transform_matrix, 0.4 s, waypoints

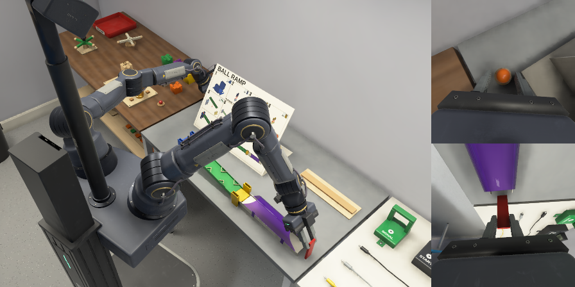R 277 -619 883, -11 -54 -84, 98 -20 0, 27. L 771 104 826, 37 -39 -84, -73 -69 0, 52. Base. Camera -453 -795 2015, 57 43 -70, 60 -80 -1
right matrix: 0.169 0.979 -0.114 0.277 0.820 -0.204 -0.535 -0.619 -0.547 -0.004 -0.837 0.883; gripper: 0.027
left matrix: 0.574 -0.728 0.373 0.771 -0.614 -0.685 -0.392 0.104 0.542 -0.004 -0.841 0.826; gripper: 0.052
base: 0.000 0.000 0.000

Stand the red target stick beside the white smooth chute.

right matrix: 0.169 0.979 -0.114 0.277 0.820 -0.204 -0.535 -0.619 -0.547 -0.003 -0.837 0.882; gripper: 0.044
left matrix: 0.575 -0.728 0.372 0.772 -0.614 -0.685 -0.392 0.104 0.541 -0.003 -0.841 0.824; gripper: 0.011
